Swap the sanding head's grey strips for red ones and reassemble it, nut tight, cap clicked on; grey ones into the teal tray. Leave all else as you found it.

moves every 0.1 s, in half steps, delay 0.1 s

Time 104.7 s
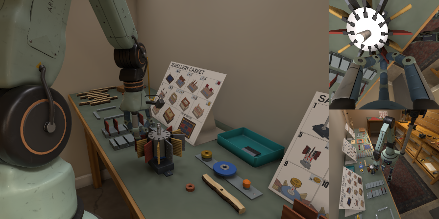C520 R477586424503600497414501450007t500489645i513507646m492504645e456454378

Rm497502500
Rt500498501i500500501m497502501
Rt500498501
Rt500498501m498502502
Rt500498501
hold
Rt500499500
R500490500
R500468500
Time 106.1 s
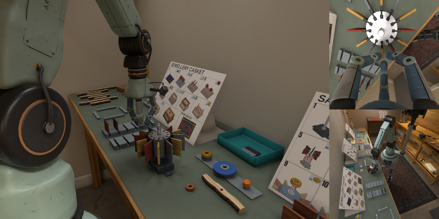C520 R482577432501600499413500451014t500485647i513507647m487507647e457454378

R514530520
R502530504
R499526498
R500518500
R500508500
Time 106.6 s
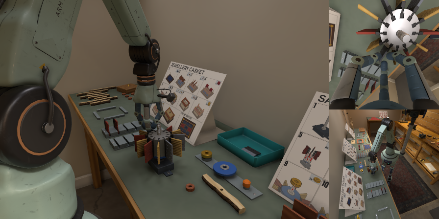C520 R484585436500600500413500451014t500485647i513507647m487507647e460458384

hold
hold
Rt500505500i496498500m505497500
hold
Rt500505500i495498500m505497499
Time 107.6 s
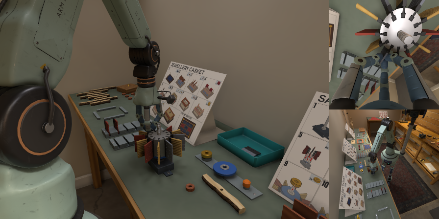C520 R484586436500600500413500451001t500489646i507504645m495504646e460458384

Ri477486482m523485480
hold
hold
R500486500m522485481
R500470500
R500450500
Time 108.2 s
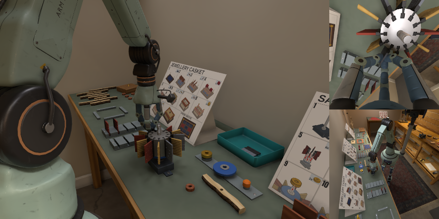C520 R484583436500600500413500451000t500490646i506504645m495504646e459457382

R501436502
R501426502
R501424502500502500500
R511422499501518502500
R525422497502540504500
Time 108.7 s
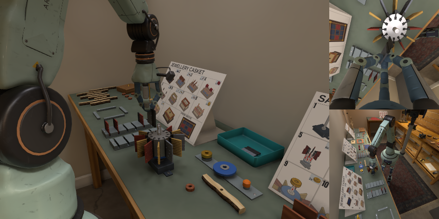C520 R485563436500600501410500456000t500490646i506504645m495504646e455451371

R547438495505568506500
R564458493506590508500
R570474492505604511500
R570488492505606511500
R570498492504606513500
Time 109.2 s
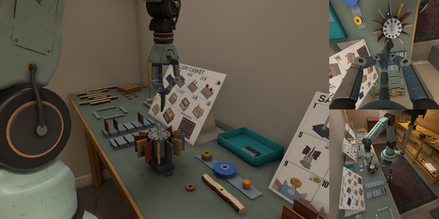C520 R501552434496600508407493537000t500490646i506504645m495504646e459450367

R570506492505606515500
R572510492503606516500
R570512492503606519500
R570518492502606521500
R568520493501604524500
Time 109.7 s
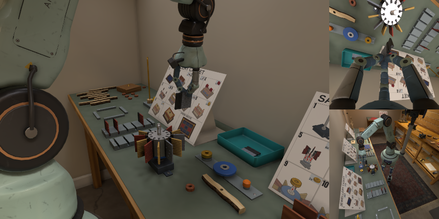C520 R520555433491598518484481597000t500490646i506504645m495504646e469453370

R569522495500604527500
R571526494498604528500
R569528495498602528500
R569530495497602530500
R567532496496602533500t500521487m521485482
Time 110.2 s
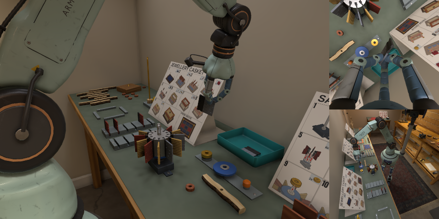C520 R539562432486595527576493565000t500490646i506504645m495504646e484461374

R567536496494602534500
R567540496495602536500
R566542499494598538500
R565546501493600541500
R563552502492598542500
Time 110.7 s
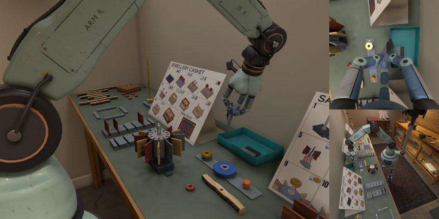C520 R557572431482592536593528476000t500490646i506504645m495504646e501474375

R561560506492596542500
R554566511491588540500
R539570516493570535500
R520572523496548524500
R502564526498526510500
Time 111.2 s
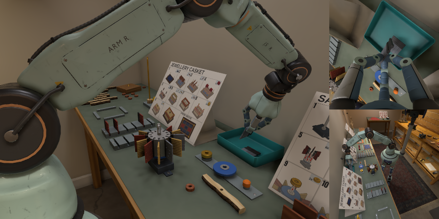C520 R570590435479588543541548422000t500490646i506504645m495504646e514492378

R491554527
R490542520
R494530514
R495516509
R497504504
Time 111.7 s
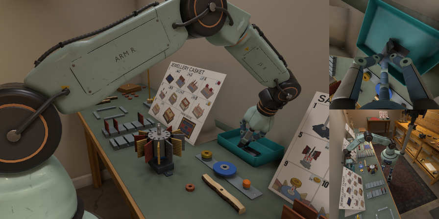C520 R568601440480588543537548420000t500490646i506504645m495504646e516498381

hold
hold
Rt500517490i483489487m516489488
Rt500506497i494496496m506496496
Rt500499500i501500500m499500500
Rt500497500i503501500m498501500
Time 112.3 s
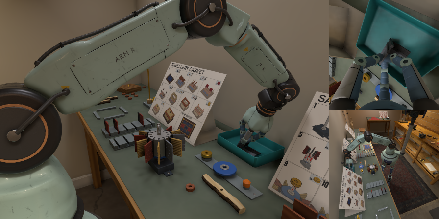C520 R568600440480588543537548420001t500489646i506505645m494505646e516498381

Rt500496500i504502500m496502500
hold
hold
Ri503501501m496501500
Ri503501501
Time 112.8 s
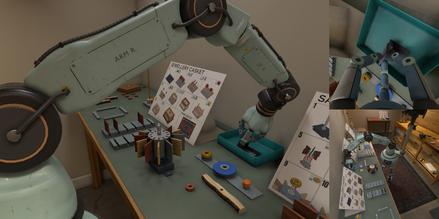C520 R568600440480588543537548420010t500485647i510507645m490507646e515498381

Ri503501501
Rt500499500m498501501
hold
hold
R505484491
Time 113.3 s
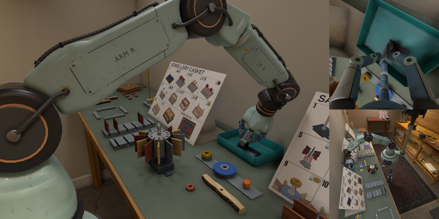C520 R568600440480588543537548420015t500484647i513508646m487508647e515498381

R505464484t500501500i500499500m502499500
R486448485499496498500m501500500
R460440495496494495500
R425448515491490491500
R395462531490486489500
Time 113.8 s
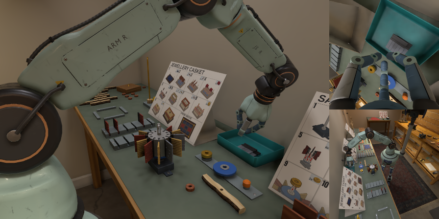C520 R560588439482590540543544421014t500485647i513507646m488508647e507484380

R379474544490484489500
R374482548488484490500
R377490549488484490500
R377494549490484489500
R378496551490484489500
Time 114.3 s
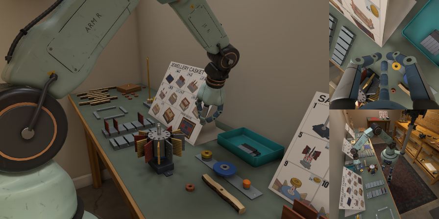C520 R527584451487595529558531425014t500485647i513507646m488508647e485470387

R377498554489484492500
R377502554489484492500
R377504554489486492500
R378504555489486492500
R380506555489484492500
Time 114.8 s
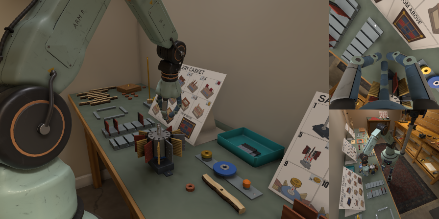C520 R493584465493598517571517431014t500485647i513507646m488508647e468468395

R378510555488484495500
R380512555488484495500
R380514555490484494500
R380516555490486494500
R385520552489486496500
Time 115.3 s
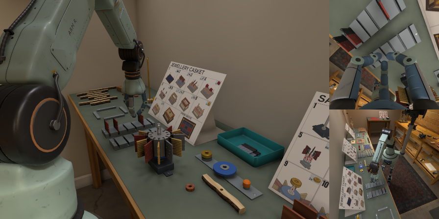C520 R460588480498600505581505441014t500485647i513507646m488508647e452476406

R399520545492486497500
R429518533495490498500
R460516518497496499500
R481510507498498501500
R495504503
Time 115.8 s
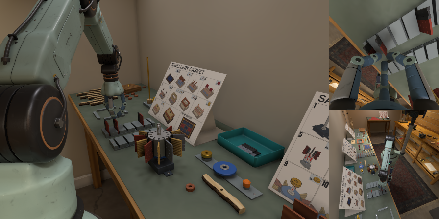C520 R443592488500600500585500448014t500485647i513507646m488508647e444485414

R499502503500500500500
hold
R500500500
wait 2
R502508499500498500500
R504518498500496500500
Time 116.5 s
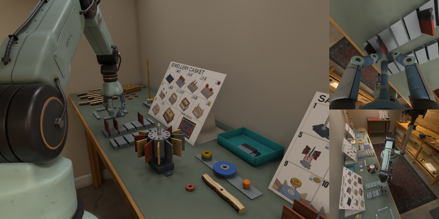C520 R443592488500600500585500448014t500485647i513507646m488508647e444486414

R504524498500496500500
R502526499
R500522500
R500516500
R500508500
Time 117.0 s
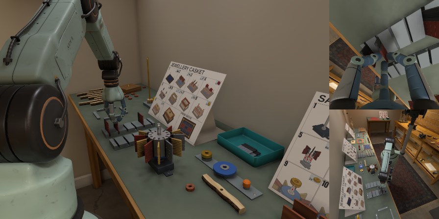C520 R444598488500600499586500450014t500485647i513507646m488508647e444489416

hold
Rt500505500i496498500m505497500
hold
Rt500505500i496498500m505497500
Rt500505500i500501500m501499499
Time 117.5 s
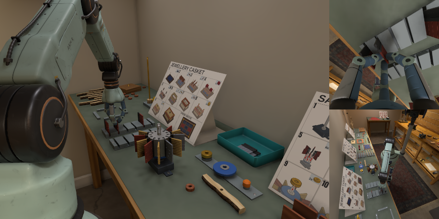C520 R444599488500600500586500450007t500489647i511506647m490506647e444489416

Rt500505500
Rt500506499
Rt500507495i489493494m510494494
Rt500514491i479487487m520488487
Rt500519486i473483479m526485480
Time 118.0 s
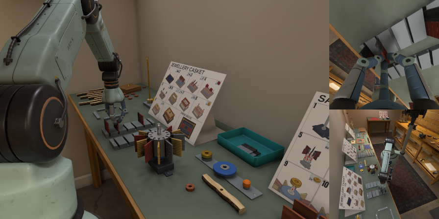C520 R444599488500600500586500450002t500494646i510507646m493504645e444489416

Rt500519487i475485481m524486481
Ri475485481
Rt500518488
hold
R500496500
R500480500
R500458500
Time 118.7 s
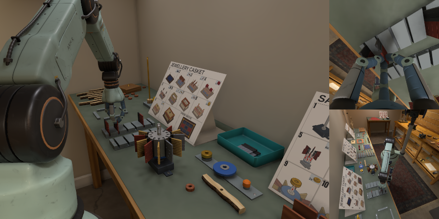C520 R444597488500600499586500450000t500494645i509506646m494503645e444488415

R500430500
R501412497500496500500
R508410489500480500500
R520418477500458500500
R534432461500428500500
